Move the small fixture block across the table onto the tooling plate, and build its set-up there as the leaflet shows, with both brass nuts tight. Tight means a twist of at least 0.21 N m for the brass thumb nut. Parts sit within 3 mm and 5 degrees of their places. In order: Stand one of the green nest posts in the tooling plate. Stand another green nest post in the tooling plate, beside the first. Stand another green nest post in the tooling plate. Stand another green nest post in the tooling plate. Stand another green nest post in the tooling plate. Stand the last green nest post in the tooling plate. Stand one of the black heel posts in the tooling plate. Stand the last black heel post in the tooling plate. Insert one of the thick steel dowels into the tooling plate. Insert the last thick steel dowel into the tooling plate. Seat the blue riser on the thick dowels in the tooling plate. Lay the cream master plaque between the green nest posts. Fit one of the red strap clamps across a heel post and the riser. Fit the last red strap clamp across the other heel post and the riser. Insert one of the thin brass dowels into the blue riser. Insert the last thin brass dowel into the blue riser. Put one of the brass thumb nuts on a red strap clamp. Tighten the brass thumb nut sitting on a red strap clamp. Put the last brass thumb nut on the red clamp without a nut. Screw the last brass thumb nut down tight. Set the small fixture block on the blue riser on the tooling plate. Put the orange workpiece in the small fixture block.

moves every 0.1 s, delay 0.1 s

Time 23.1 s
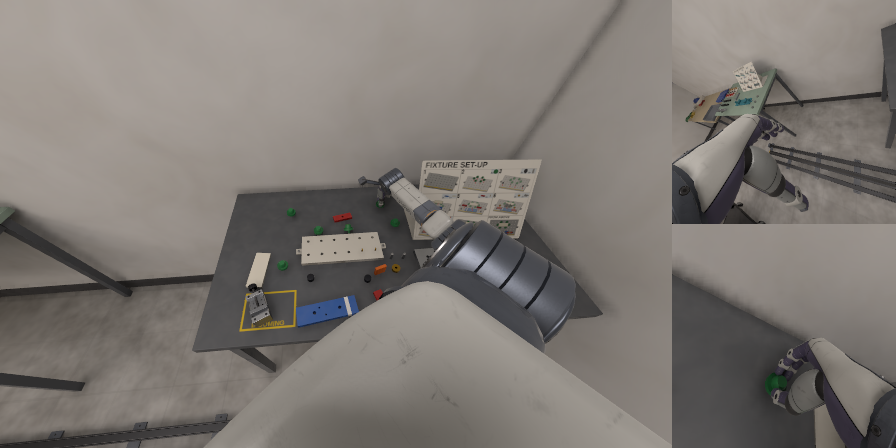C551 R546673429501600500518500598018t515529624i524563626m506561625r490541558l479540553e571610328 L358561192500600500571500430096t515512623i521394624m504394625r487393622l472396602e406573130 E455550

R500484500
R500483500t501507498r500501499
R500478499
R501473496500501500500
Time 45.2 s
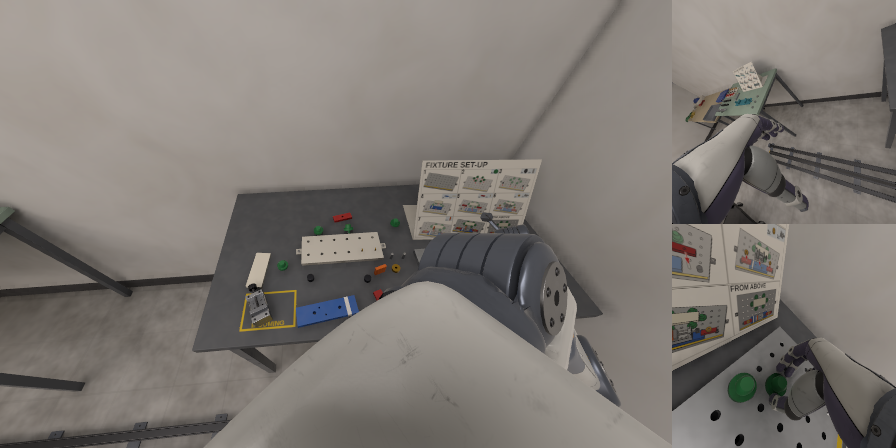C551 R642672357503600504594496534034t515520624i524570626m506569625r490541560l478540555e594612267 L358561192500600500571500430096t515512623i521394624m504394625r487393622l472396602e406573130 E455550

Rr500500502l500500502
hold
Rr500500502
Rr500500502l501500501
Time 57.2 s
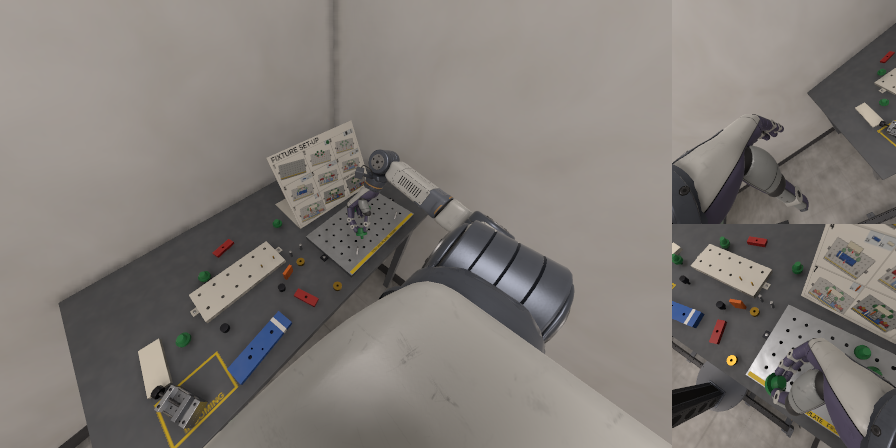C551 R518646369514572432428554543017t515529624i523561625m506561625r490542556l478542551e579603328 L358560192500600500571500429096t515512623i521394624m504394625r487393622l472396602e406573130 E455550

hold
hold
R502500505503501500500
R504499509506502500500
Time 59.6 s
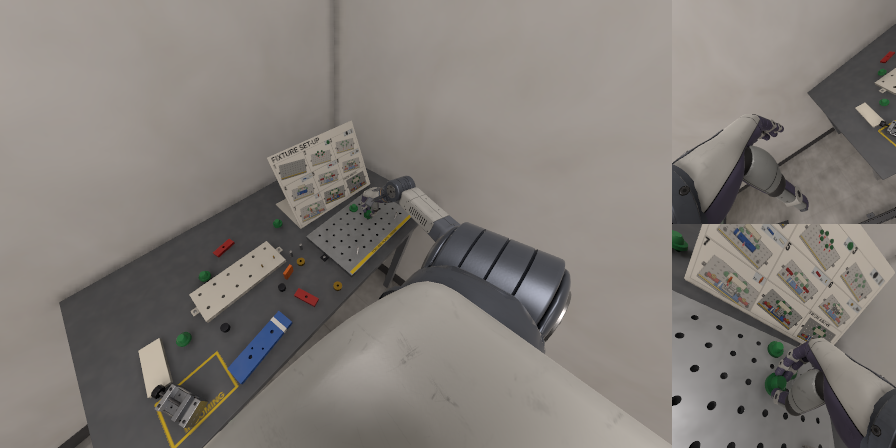C551 R530666407499600501449499586017t515529624i523561625m506561625r490542556l478542551e581613314 L358561192500600500571500430096t515512623i521394624m504394625r487393622l472396602e406573130 E455550

hold
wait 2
R500503500
R500505500
R499506500
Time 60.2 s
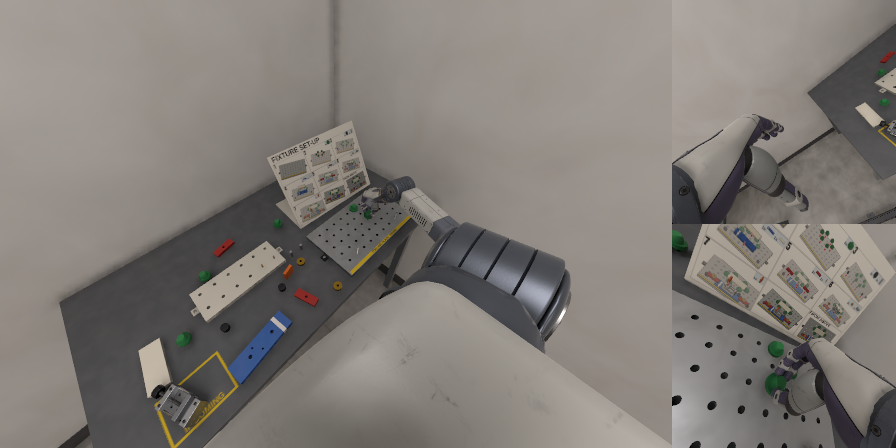C551 R530667407499600501449499586017t515529624i523561625m506561625r490542556l478542551e581613314 L358561192500600500571500430096t515512623i521394624m504394625r487393622l472396602e406573130 E455550

R499505500
R500504499
hold
hold
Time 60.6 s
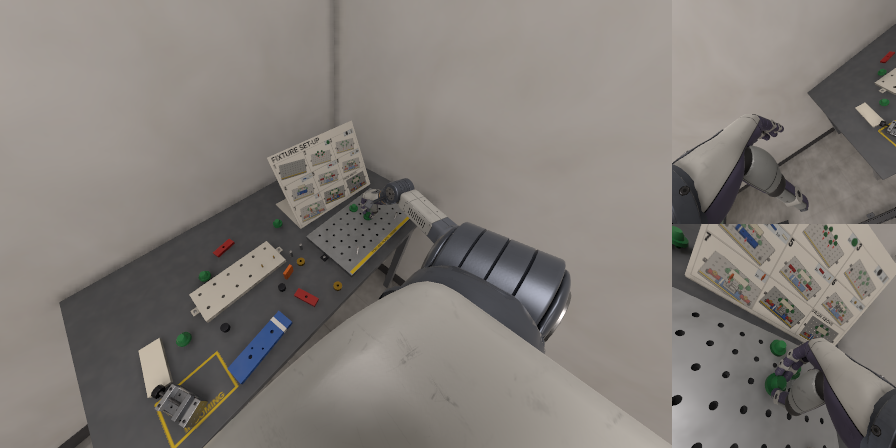C551 R530669407499600500449499586017t515529624i523561625m506561625r490542556l478542551e580614313 L358561192500600500571500430096t515512623i521394624m504394625r487393622l472396602e406573130 E455550

hold
R500503500
R500505500
R500507500
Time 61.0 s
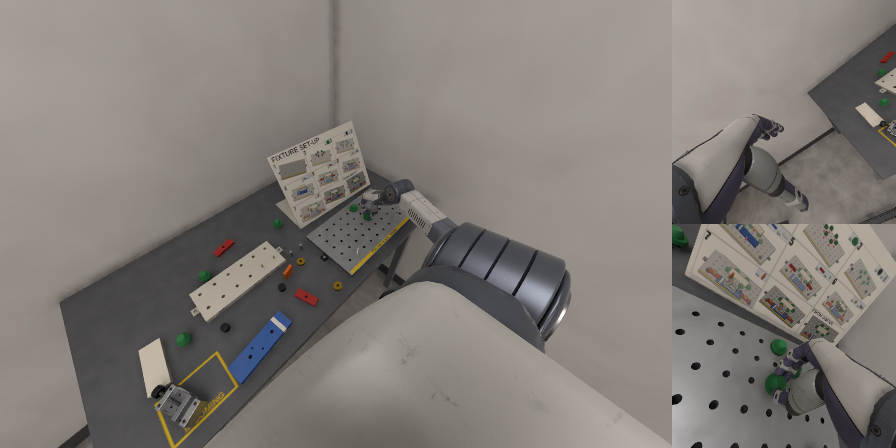C551 R530669407499600500449499586017t515529624i523561625m506561625r490542556l478542551e580614313 L358561192500600500571500430096t515512623i521394624m504394625r487393622l472396602e406573130 E455550

R500506501t501508498m500496498r500501499
R500505500t500503499i500498499m500499499r500501500
R500502500t500499500i500501500m500501500r500499500
Rt500497500i500504500m500503500r500499500
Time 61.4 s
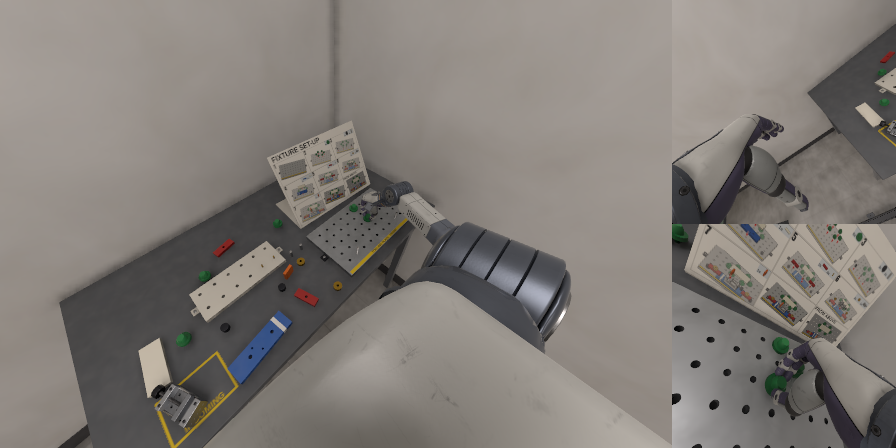C551 R530671407499600501449499586018t515528624i524561625m506561625r490543556l478542551e580615313 L358561192500600500571500430096t515512623i521394624m504394625r487393622l472396602e406573130 E455550

Rt500495500i500505500m500505500
Rt500495500i500508500m500509500r500500503l500499501
Rt500499500i500505500m500509500r500499504l501498505
Rm500508500r500499507l500499504
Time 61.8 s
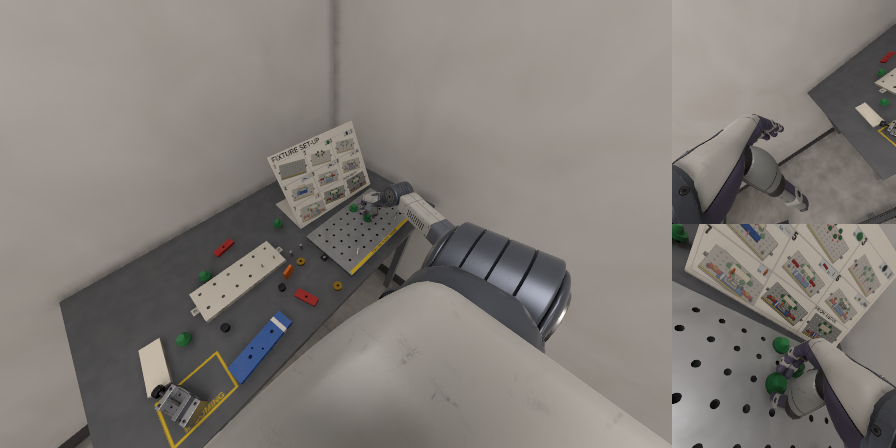C551 R530671407499600501449499586030t515523624i524568625m506568625r490541558l478541552e580615313 L358561192500600500571500430096t515512623i521394624m504394625r487393622l472396602e406573130 E455550

Rm500502500l500499503
Rm500498500r500500504l500500502
hold
Rr500500502l500500502
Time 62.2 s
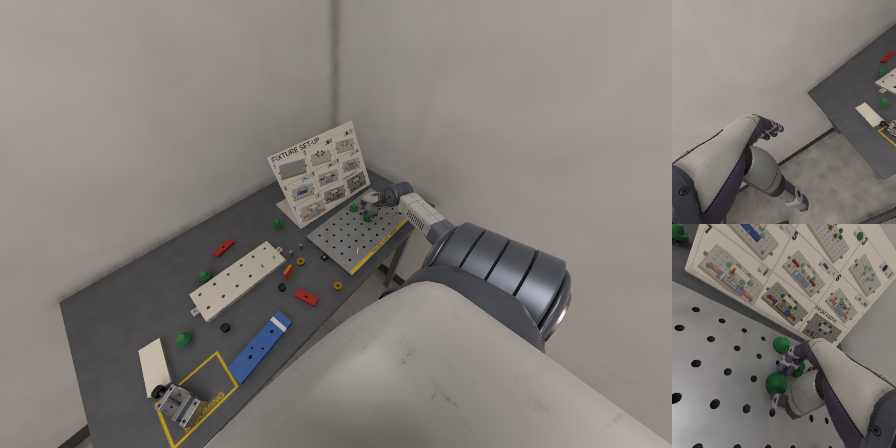C551 R530672407499600500449499586031t515524624i524569625m506571625r490541564l478540557e580615313 L358561192500600500571500430096t515512623i521394624m504394625r487393622l472396602e406573130 E455550

hold
Rl500500502
R500496500
R500489500
R499477499l501499501
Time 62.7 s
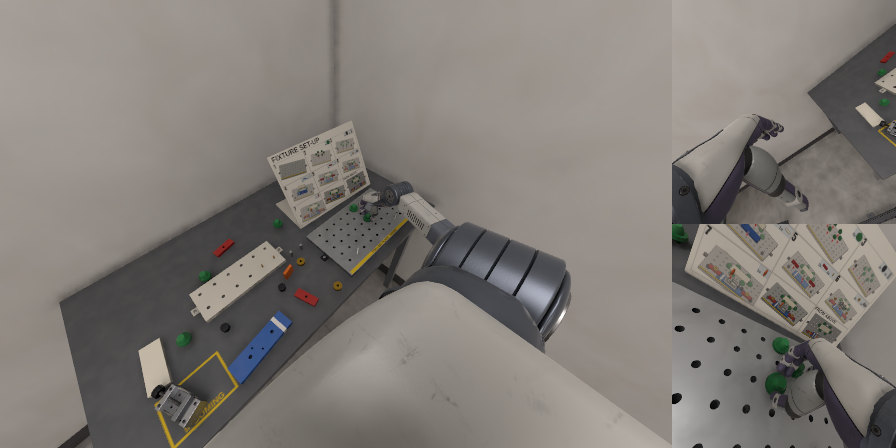C551 R530671407499600501449499586030t515524624i524569625m506570625r490540566l478540559e580615313 L358561192500600500571500430096t515512623i521394624m504394625r487393622l472396602e406573130 E455550

R496466498500501500500
R485467491500505500500t500496500i500504500m500504500
R468477480499510500500
R453489471499515500500
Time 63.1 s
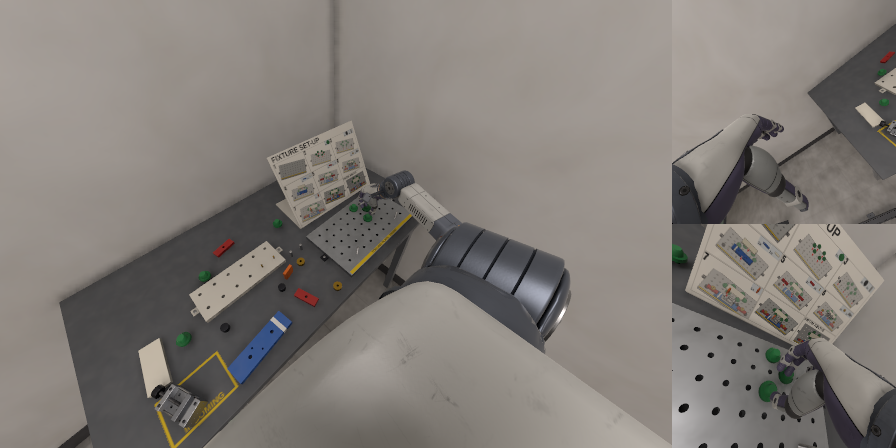C551 R527659405499600501452499588034t515522624i524571625m506572625r490540566l479539560e582613313 L358560192500600500571500430096t515512623i521394624m504394625r487393622l472396602e406573130 E455550

R447493468500517499500
R446496468500517499500
R446496470500517500500
R445497474499518500500
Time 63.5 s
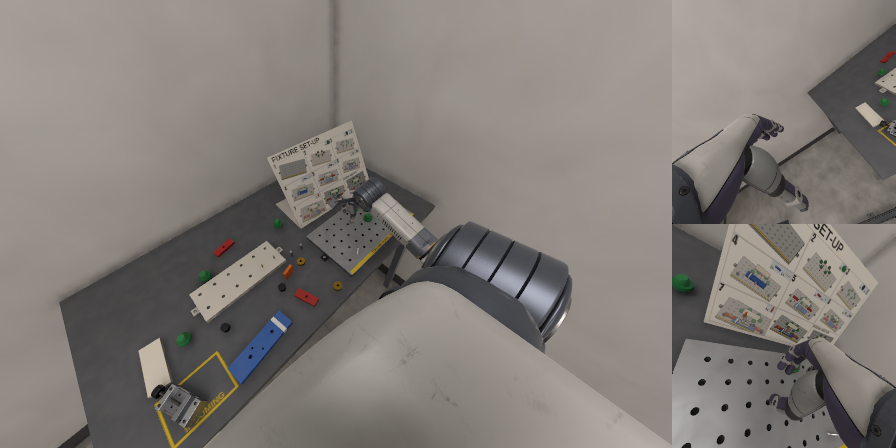C551 R507657392500600501473499596038t515520624i524573625m506574625r490540566l479539560e572622309 L358561192500600500571500430096t515512623i521394624m504394625r487393622l472396602e406573130 E455550

R443498479499518500500
R441499484499518500500
R439500490500518500500
R438500497500519499500
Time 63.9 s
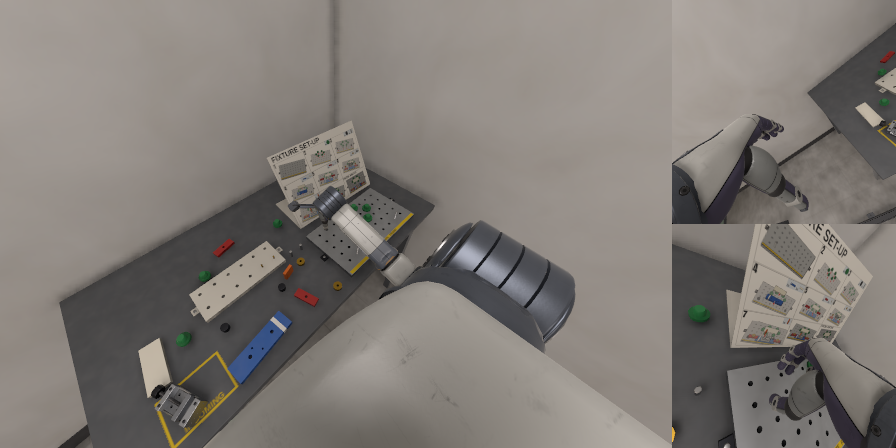C551 R485656384499600500497500600038t515520624i524573625m506574625r490540566l479539560e550630307 L358560192500600500571500430096t515512623i521394624m504394625r487393622l472396602e406573130 E455550

R438501503500518499500
R438502509500518500500e438486522
R440504513500517500500e448475534
R441504518500517500500e449467539
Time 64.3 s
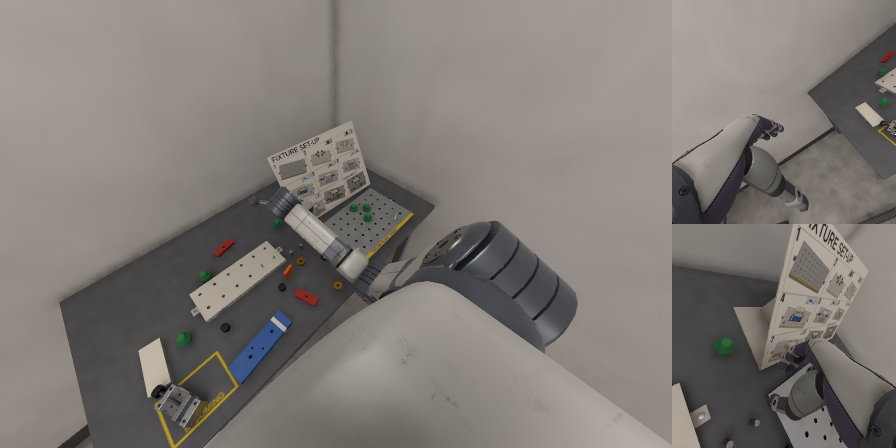C551 R461656386499600500522500598038t515520624i524573625m506574625r490540566l479539560e523630311 L358561192500600500571500430096t515512623i521394624m504394625r487393622l472396602e406573130 E455550

R443504520500517500500e440462529
R449507521500516500500
R461514522500513500500
R480520520500509500500
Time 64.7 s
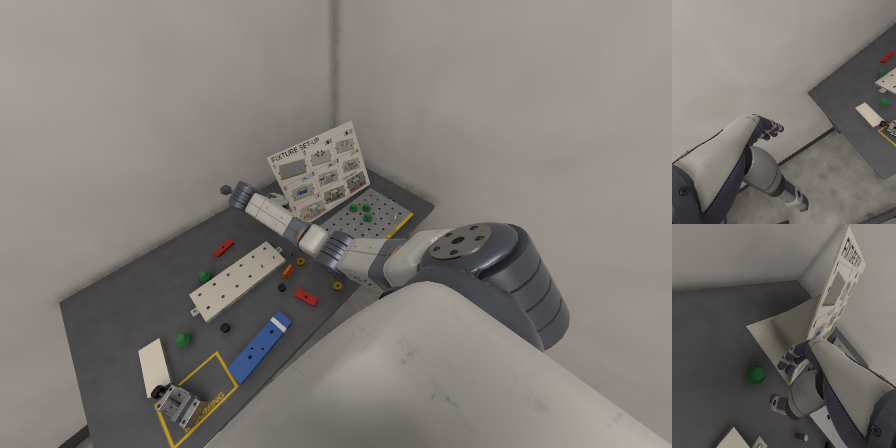C551 R439659393500600500543500590038t515520624i524573625m506574625r490540566l479539560e500615323 L358561192500600500571500430096t515512623i521394624m504394625r487393622l472396602e406573130 E455550

R497520516
R506516510
R506509504
R503503501
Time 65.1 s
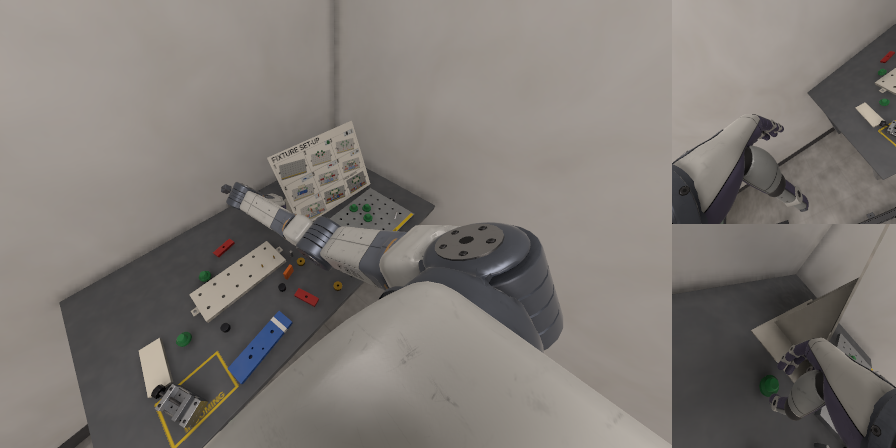C551 R437665399500600500548500588038t515520624i524573625m506574625r490540566l479539560e490606326 L358561192500600500571500429096t515512623i521394624m504394625r487393622l472396602e406573130 E455550

hold
hold
hold
hold
